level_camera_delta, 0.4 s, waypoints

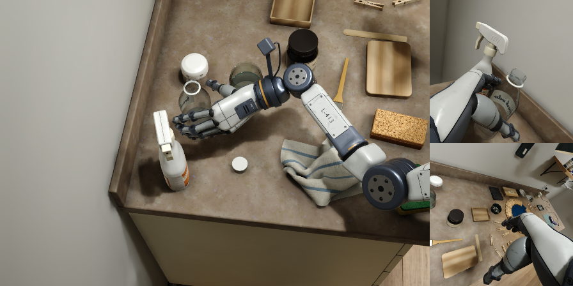R 329 737 746, 0 100 0, -60 0 80, 96, tips 15 -12 123, 21 106 124, 4 106 125, -13 107 122, -28 104 102. L -105 968 603, -77 47 43, 53 10 84, 96, tips 15 12 123, 21 -105 124, 4 -106 126, -13 -106 122, -27 -102 104. Camera 1080, -6 88 46, 100 7 0

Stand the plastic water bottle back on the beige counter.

R500500500 L551461468500500500500t500500500i500499500m500500500r500500500l499497498
